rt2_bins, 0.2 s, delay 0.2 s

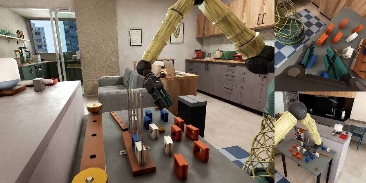R 625 -417 99, -6 67 -74, 100 9 0, 38. Base. Camera 1145 106 350, -55 -80 -24, -82 57 -3

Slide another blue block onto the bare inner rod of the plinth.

0 122 117 125 149 125 101 169 128 128 128
